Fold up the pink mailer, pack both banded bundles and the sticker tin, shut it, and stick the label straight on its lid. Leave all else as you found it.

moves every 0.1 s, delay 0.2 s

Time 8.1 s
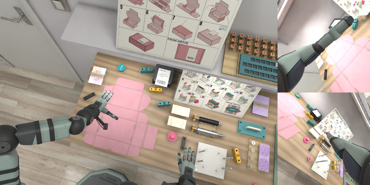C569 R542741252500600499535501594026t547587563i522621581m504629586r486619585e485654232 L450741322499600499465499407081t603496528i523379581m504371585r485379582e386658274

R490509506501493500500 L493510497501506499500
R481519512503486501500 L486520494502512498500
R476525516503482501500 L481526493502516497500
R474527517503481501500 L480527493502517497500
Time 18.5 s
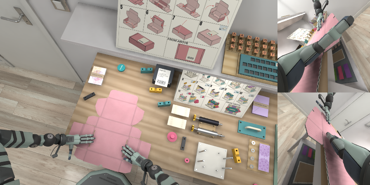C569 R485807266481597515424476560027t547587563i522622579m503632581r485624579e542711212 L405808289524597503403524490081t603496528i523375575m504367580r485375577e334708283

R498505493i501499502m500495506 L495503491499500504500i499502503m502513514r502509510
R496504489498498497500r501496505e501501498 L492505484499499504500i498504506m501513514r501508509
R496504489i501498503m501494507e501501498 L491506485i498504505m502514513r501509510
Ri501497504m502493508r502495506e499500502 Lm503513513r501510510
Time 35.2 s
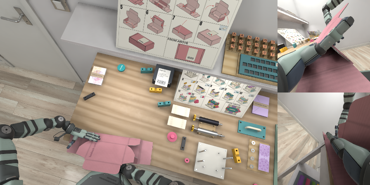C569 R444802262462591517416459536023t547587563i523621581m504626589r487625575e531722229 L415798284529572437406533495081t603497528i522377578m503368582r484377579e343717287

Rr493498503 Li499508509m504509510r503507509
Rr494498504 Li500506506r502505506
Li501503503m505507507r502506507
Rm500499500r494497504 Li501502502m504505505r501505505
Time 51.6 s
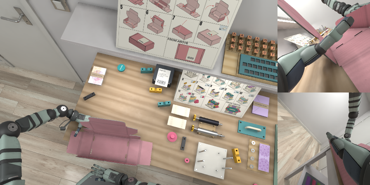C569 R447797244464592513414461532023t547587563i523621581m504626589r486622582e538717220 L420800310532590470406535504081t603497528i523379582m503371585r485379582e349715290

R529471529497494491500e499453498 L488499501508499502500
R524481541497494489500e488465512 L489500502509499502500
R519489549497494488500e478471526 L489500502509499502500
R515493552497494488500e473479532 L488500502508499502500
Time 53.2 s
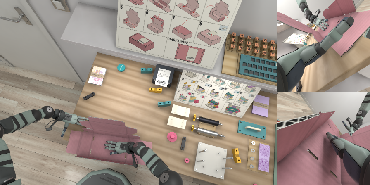C569 R466804279490599503402489519028t547587563i523623579m504633581r485624579e523706239 L399799316517598498403517515081t603497528i523379581m503371585r485379582e341701287

Ri500496504m499494506r499496505
Ri500497503m499494506 L497500494
Ri500497504m499493506r500496505 L494501483i500501500
Ri500496504r500497504 L493500474e486494491
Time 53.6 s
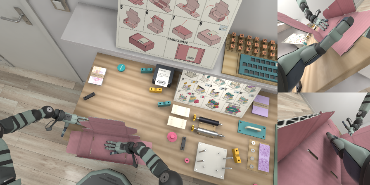C569 R465804279490599503402489519027t547587563i523622579m504633581r485624579e523706239 L399799315517598497403517515081t603497528i523378580m503371585r485379582e341701286

Ri500495505 L494499471i500501501e486494491
Ri500494506m500491508r500496504 L497497470i500501501e487494491
Ri500496505m500492509r500496505 L502495471499501499500i502501501
Rr500496505 L507495472499501498500i504500501
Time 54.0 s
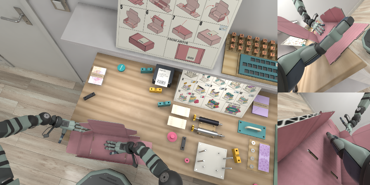C569 R465804279490599503402489519027t547587563i522622579m504632580r485624579e523706239 L396798304517598498403517515081t603497528i521380582m503371585r485379582e335698283

Ri500496505m500492510r500495505 L514495474500500497500i506499500
Ri500495506 L519497480500500497500i506499499
Ri500494507m500491511 L525499488i500500499m502499499
Ri500494507m500490511r500493506 L527502497500501499500i497499499m503499498
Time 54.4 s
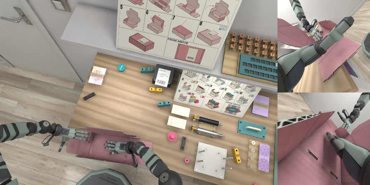C569 R465804279490599503402489519027t547587563i522622579m504632581r485623580e523706239 L401797293521598497403521515081t603497528i526380582m502372587r485379582e333697281

Ri500494507m500490511 L528503505i497497497m504498497
Ri500494507m500490511 L525504514i498497496m501499498r500499499
Ri500494507m500490511r501493507 L519505521i499499498m499500500r499499499
Ri500494506m500490512r501494506 L512504519r498500500
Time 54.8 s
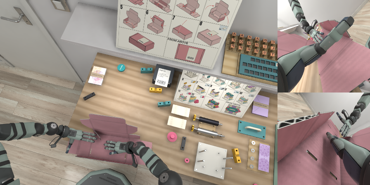C569 R465804279489599503402489519026t547587563i522621581m504631582r485621581e523706239 L412798295522598497404522516081t603497528i523379581m506370584r486379582e341700286

Ri500495505 L505502510i500498497r497501501
Ri500495505m499489512r500494506 L496499496r496502502
Ri500494506r500494507 L485495481r496502503
L474493476r497503504e473494485
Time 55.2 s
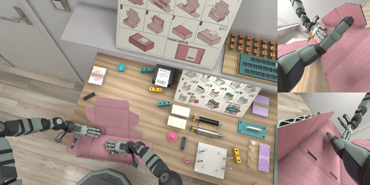C569 R465804279489599503402489518026t547587563i523621581m504631583r485621581e523706239 L415799299522598497404522516081t603497528i522380583m504371585r484379582e344701288

Rm499488512 L467494481r500502503
Rm500488512r501493507 L463497491r502500500
Rm500487512r501494507 L461499500499500500500r503498497
Rm500487512 L471502515r502496496
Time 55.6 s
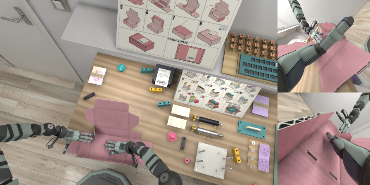C569 R465803279489599504402489519025t547587563i522620582m503630584r485621583e523706239 L402797292522598497404522516081t603497528i522380582m504371585r483381585e332698281

Rm500487513r501495506 L488507534500500501500r501495494
Rr501496505 L503510546500500502500
Ri500496504 L511510549r500498497
Rm499486513r501494506 L519509540
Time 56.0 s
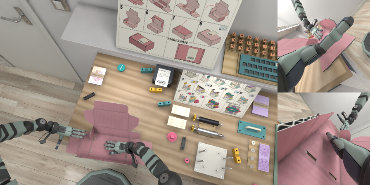C569 R465803279489599504402488519025t547587563i523620582m504630584r485621583e523706239 L395799304521598497404521516081t603497528i522380582m504371585r485378582e334700282

Rr501492508 L528507526500500498500
Ri499496504r500496504 L534501509500500497500r500498497
Rm499486513 L536492493500500496500r500497496
L529488485
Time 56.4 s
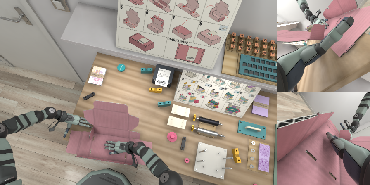C569 R465803279489599504402488518024t547587563i523619582m504630585r486621584e523706239 L406802315523597496404523516081t603497528i522380582m504371585r485379584e345707288

Rr500495504 L514490485
Rm499485514r500497503 L502494487i501495494e493496497
L497496489i502495494
Ri500497504 L498497492500500499500i502496494
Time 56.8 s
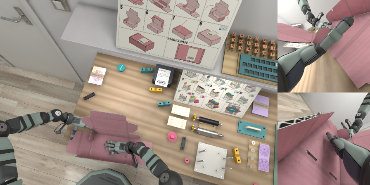C569 R465803279489599504402488518025t547587563i522620582m504630584r485621583e523706239 L413798310525597496404525516081t603497528i522379582m504371585r485378582e345704288

Rm499484515r500497503 L500498496i503496493
Ri500497503 L501501502
Ri500497503 L502504510i501502501
L491504512500500501500i499505507
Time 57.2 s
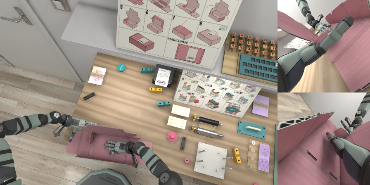C569 R465803279489599504402488518025t547587563i522620582m503630584r485621582e523706239 L413798308526597496405526515081t603497528i524374574m504371585r485378582e343704288

Rm500483516r501497503 L472501506500500503500
Rr501497503 L459498496501500504500i498503505
L458498486501500503500
Rm499482516 L463499477500500502500
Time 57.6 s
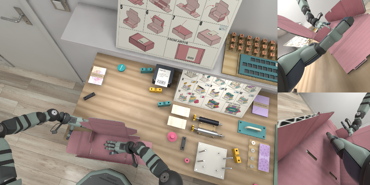C569 R465803279489599504402488518025t547587563i522620582m504630584r485621582e523706239 L403798311522597496404523516081t603497528i523379580m504371585r485378582e340702286

L469501469
Rm499481516 L471501463500500501500
Rm500482516 L472501461e473493476
Rm500481516 L472501461e473496474
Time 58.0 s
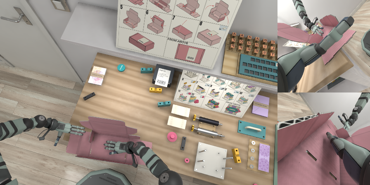C569 R465803279489599504402488518025t547587563i522620582m504630584r485621582e523706239 L389798299520598497403521515081t603497528i522380581m504371585r485378582e329698278

Ri500498503r501497504 L473501462
L479501470
Ri500498502m499481516r500498503 L490500485
Ri500495504r500498502 L498500496
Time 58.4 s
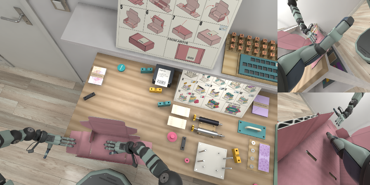C569 R465803279489599504402488519025t547587563i522620582m504629585r485621583e523706239 L378799284521598497403521516081t603497528i522380581m504371585r485378582e319696268

Ri500498501m499481517
hold
Ri500499500r500499501
Ri500499500
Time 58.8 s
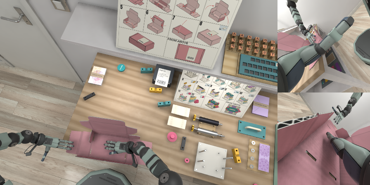C569 R465803279488599504402488518024t547587563i522619583m504629585r485621583e523706239 L377799283520598497403520516081t603497528i522380581m504371585r485378582e319696268

Ri500499499m500481516
Ri500499499 Lr500499499
Ri500499499r501499501 L500500501
Ri500499498m500480516r501499500
Rr501500500
Ri500496501 Lr500501500
Ri500499499r500498502
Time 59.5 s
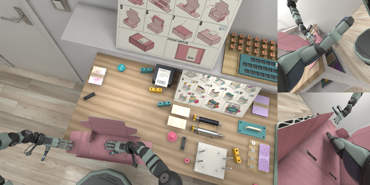C569 R465803279489599504402488518025t547587563i522620581m504630584r485621582e523706239 L377799283520598497403520516081t603497528i522380581m504371585r485377580e319696268

Ri500500498m499479518r500499501 L500499496r500501501
Ri500500499r500499501 L497499480
Ri500500501r500498502 L494499462500500501500
Ri500500502m499478519 L492499452500500502500
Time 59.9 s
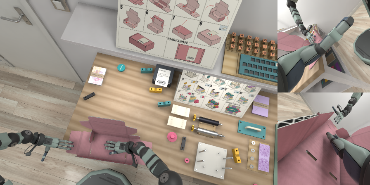C569 R465803279489599503402488519025t547587563i522619579m504630584r485622581e523706239 L376799280520598497403520516081t603497528i522380581m504371585r485378581e318695267

Ri500501502m499477519 L494499453500500502500
Rr500498503 L507500462500500502500
Rm500477519r500498503 L522501473e496507499
Ri500501500 L535501483e493521497
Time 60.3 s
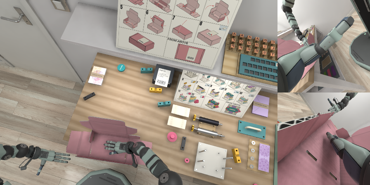C569 R465803279489599504402489519025t547587563i522621581m503630584r485621582e523706239 L375798262518598497403518515081t603497528i522380582m504371585r485378582e317691265

Ri500499501m500476519r500498502 L540501492
Ri500499501m500476520 L528501508
L512500522
Rm500476520 L504499529
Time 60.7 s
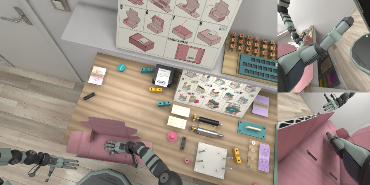C569 R465803279489599504402488518025t547587563i522621581m503630584r485621582e523706239 L388799259517598497403517516081t603497528i522380582m504371585r485378582e315700264

L504498530
Rm500475520r501499502 L508496529
Rm500476519 L512495527500500499500r496501500
L518495522500499498500r494500499
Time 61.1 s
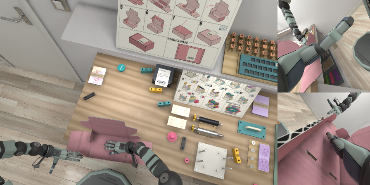C569 R465803279489599504402488518025t547587563i522621581m503630585r485621582e523706239 L391798271517598497403517516081t603497528i522380582m504371585r487378582e318699268

Ri500499501r500499500 L523497516500499497500r493500498
Rm500475520 L527499507500500497500r495499498
Ri500500501r500499501 L528500499500500497500m497499500r501499500
Rm500475519r499500500 L527501491m496499499r504499500
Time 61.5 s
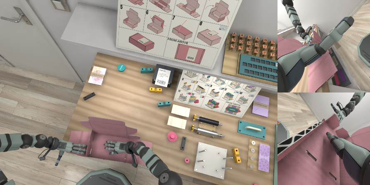C569 R465803279489599504402488518025t547587563i523620581m504629585r486621583e523706239 L400797277521598497403521516081t603497528i522380582m505372586r481379581e325700275

Rr500500499 L522503484m496499499
Ri500500499 L515505477i501499499m500501500r503501501
Ri500499500 L508505475i502499498m502500500
Rm499475519r499500499 L503504482i503498498
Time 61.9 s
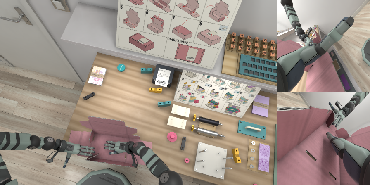C569 R465803279488599504402488518025t547587563i523621582m504629585r486621583e523706239 L409798271522597496404523515081t603497528i521380582m501371585r484378582e331703281

Ri500500499r499501498 L500502494i504499498
Ri500501498r499501498 L494497512i505500499
Rr500501497 L487494526i505502501e491491492
Ri500501497r500501497 L478495524i503503503e484492486
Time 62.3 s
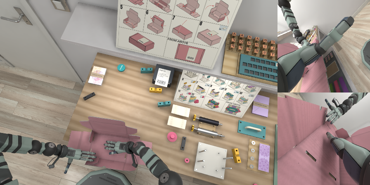C569 R465803279488599504402488518024t547587563i522620583m503629586r485621584e523706239 L409799269522597497404523515081t603497528i524378579m503371585r485378582e331703280

Ri500501497r500501497 L469497515i499502503
Ri500501497r500502496 L463499509i497501502
Ri501501497r499502495 L463501502i496499500
Ri501501496r499503494 L474505483500500501500
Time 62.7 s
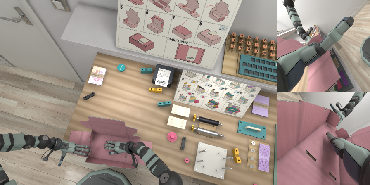C569 R464803279488599504402488518024t547587563i522620583m503629586r485621583e523706239 L397797277522597497404523516081t603497528i525381582m503371585r485378582e322701273

Rr499504493 L486508465500500502500
Ri500500499m500475519r501500500 L495509455500500502500e486509483
Ri500499502r501498503 L502509456e489513487
Ri500500502r501498503 L514508467500500500500e498517500
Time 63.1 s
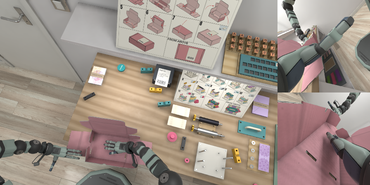C569 R465803279489599504402488518025t547587563i523621579m503629585r484625577e523706239 L389800265521598497404521515081t603497528i522379582m503371585r485378582e315703264

Ri500499503r500498503 L525505478500500498500e513515519
Ri500500501 L533497492499500497500
L536490504499500496500
Rm500474520 L525489509
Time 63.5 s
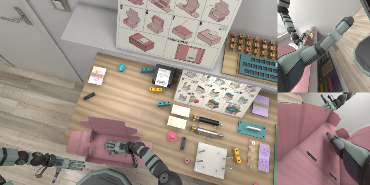C569 R465803279489599504402488518025t547587563i523621581m503629585r485622581e523706239 L398802255523597496404523515081t603497528i522379582m503371585r485379582e318708269

Ri499500500m500474520 L511492509
L503494510
L501496510r499499499
L501498507
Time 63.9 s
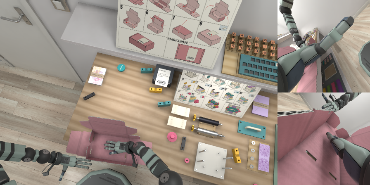C569 R465803279489599504402488518025t547587563i522621581m503629585r485621582e523706239 L405798259525597496404525515081t603497528i522379582m503371585r486379582e323706274

L501499502r498498498
L499502494r497498498
Rm500473520 L496504488
L483504490r499501501
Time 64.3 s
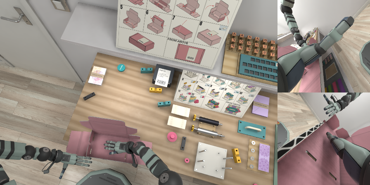C569 R465803279489599504402488518025t547587563i522621581m504629585r485621582e523706239 L405798260525597496405526515081t603497528i522379582m503371585r484377580e323706274

L468503496500500501500r501502502
L462502499501500501500e477488470
Rr500499501 L463502499503499500500r502500500e492481487
Rm500473520r500500501 L463504500504497500500r501500500e503478501
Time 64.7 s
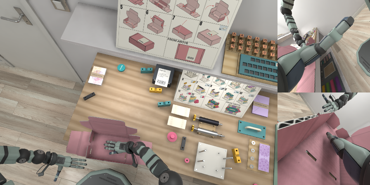C569 R464803279489599504402488518025t547587563i522621581m503629585r485621582e523706239 L394799258525597497404525515081t603497528i522379582m503371585r484378582e315705264

Rr500501500 L459506501507495500500
L454508500509494499500
Rr500500499 L464507499508495498500
Rr500499500 L483503499
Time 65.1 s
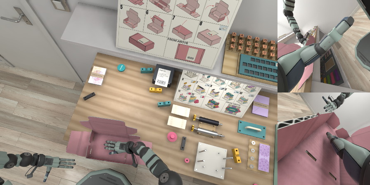C569 R465803279488599504402488518025t547587563i522621581m504629585r485622582e523706239 L377801259526596508404525512081t603497528i522379582m503371585r485378582e315698263

L497501499
L501500500500500501500
Rm501474520
Rr500501498
